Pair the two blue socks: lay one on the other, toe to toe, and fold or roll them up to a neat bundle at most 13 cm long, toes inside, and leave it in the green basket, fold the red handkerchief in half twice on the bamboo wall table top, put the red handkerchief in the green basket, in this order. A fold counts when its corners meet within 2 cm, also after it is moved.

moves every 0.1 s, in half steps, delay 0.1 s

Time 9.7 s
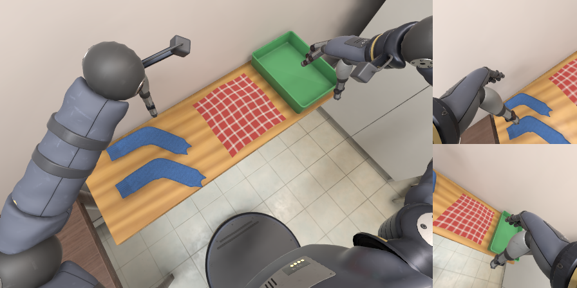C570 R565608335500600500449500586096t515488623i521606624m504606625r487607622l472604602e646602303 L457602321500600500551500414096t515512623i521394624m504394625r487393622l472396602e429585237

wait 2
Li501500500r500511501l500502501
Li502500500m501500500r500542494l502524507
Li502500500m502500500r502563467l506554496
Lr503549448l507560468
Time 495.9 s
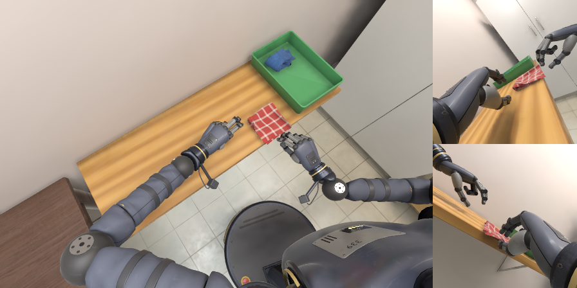C570 R558677318454559566466419548015t515532624i523562625m506562625r490541565l479539560e670662271 L514671324550571550449570450041t514464625i521410625m504407625r490460566l479461559e438613235

R499486507488500492500t500495500i500504500m500505500
R497470514478498483500t500487500i500513500m500513500
R493462516473496481500t500486500i500514500m500513500
R492466518472494479500e485480564
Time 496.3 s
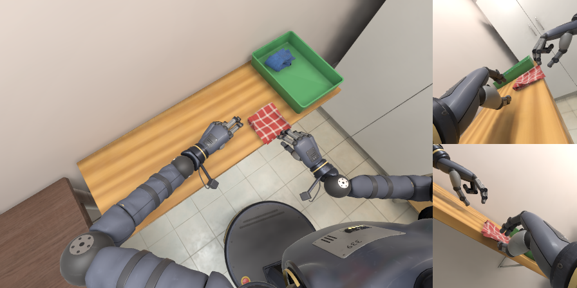C570 R558675319457567561462426555026t515527624i523567626m506567625r490541565l479539560e670661274 L514671324550571550449570450041t514464625i521410625m504407625r490460566l479461559e438613235

R487478522469496478500e473482571
R483492528469500478500e459488569
R479498532469502478500
R476502536469502478500
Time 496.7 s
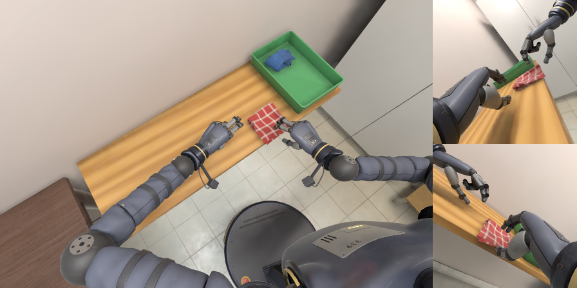C570 R556670324468584543450446568044t515517624i523577626m506576625r490541565l479539560e664658289 L514671324550571550449570450041t514464625i521410625m504407625r490460566l479461559e438613235

R476502538468500479500
R477502539468502479500
R476504538469502478500
R476504536470502480500
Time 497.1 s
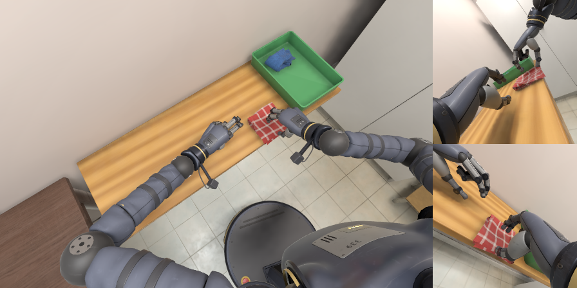C570 R552671332484596522444473578044t515517624i523577625m506576625r490541565l479539560e651655302 L514671324550571550449570450041t514464625i521410625m504407625r490460566l479461559e438613235

R480504532473502481500
R485506526476502484500
R490518517487500490500
R495530509497500497500e498500501
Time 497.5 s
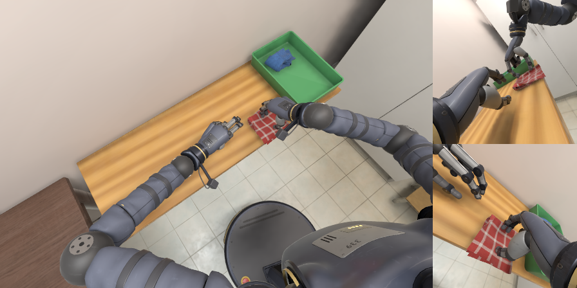C570 R548673338499600501443498582044t515517624i523577626m506576625r490541565l479539560e639651310 L514671324550571550449570450041t514464625i521410625m504407625r490460566l479461559e438613235

R502534499
R506526493
R511516485
R513506480
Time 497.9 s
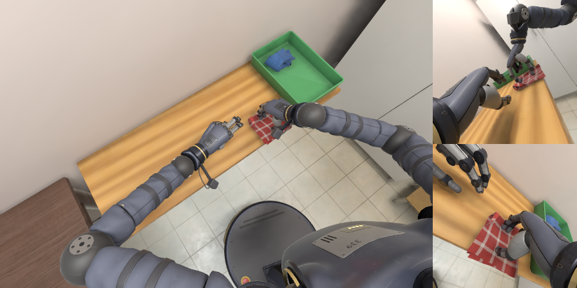C570 R547679338500600500443500582044t515517624i523577625m506576625r490541565l479539560e639652309 L514671324550571550449570450041t514464625i521410625m504407625r490460566l479461559e438613235

R511506485i500499500
R506506493
Rm500501501
Rt500498501
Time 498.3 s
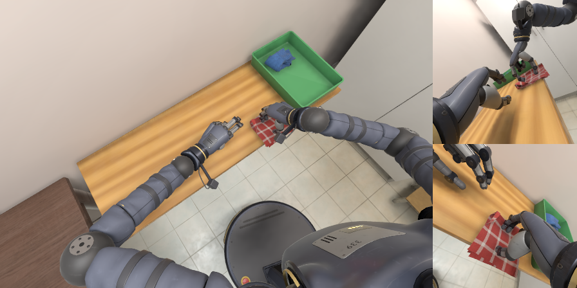C570 R549679336500600500443500582043t515519624i523577625m506576625r490541565l479539560e641653308 L514671324550571550449570450041t514464625i521410625m504407625r490460566l479461559e438613235

hold
R503504497i501498500
R503494497t500497500
R504482494t500497500
R505468491t500499500i499500500
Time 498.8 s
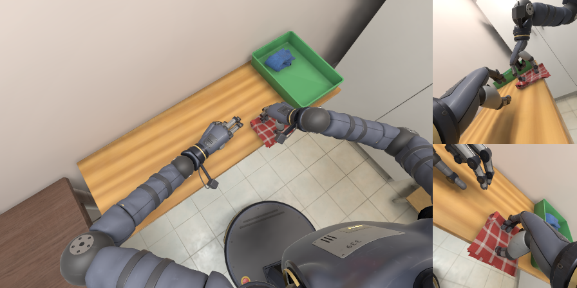C570 R550678335500600500443500582045t515517625i524575625m506577626r490541565l479539560e641653308 L514671324550571550449570450041t514464625i521410625m504407625r490460566l479461559e438613235

R506462489506500504500i499501500
R510476481515498511500t500501500
R514490471525496518500
R520496464528498521500
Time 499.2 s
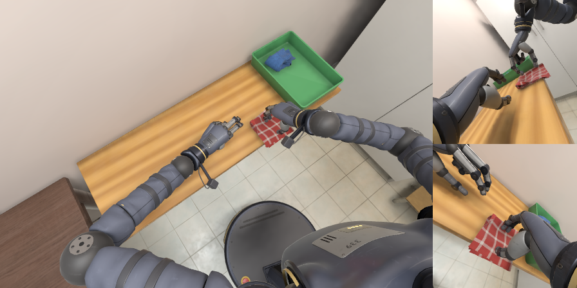C570 R551672332494600508442490581045t515517625i523576625m506577626r490541565l479539560e643652308 L513671324550571550450570450041t514464625i521410625m504407625r490460566l479461559e438613235

R521498461528498521500
R518500460530496520500
R517498461531496522500
R519498462529498523500e555508445
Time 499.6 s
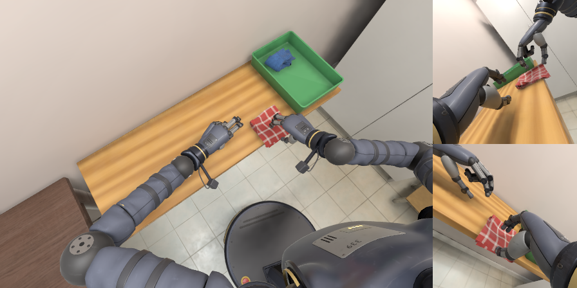C570 R555671324478593529444463575045t515517625i523576625m506577626r490541565l479539560e656656298 L514671324550571550449570450041t514464625i521410625m504407625r490460566l479461559e438613235

R518502465528498521500
R514510471530500520500
R510520477531502522500
R508530482529504523500
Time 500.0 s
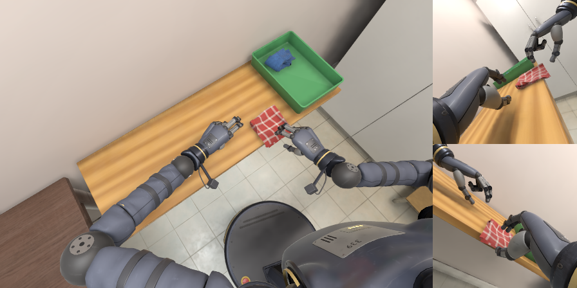C570 R557672318463580548452439563045t515517625i523576625m506577626r490541565l479539560e667659284 L514671324550571550449570450041t514464625i521410625m504407625r490460566l479461559e438613235

R506534487528506521500
R504532490527506519500
R501528493524504516500
R491520506515502509500
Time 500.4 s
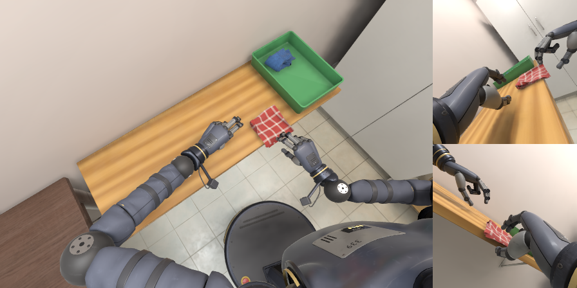C570 R558678315455562564465421551045t515517625i523576625m506577626r490541565l479539560e670663270 L514671324550571550449570450041t514464625i521410625m504407625r490460566l479461559e438613235

R487512516
R491506515
hold
hold
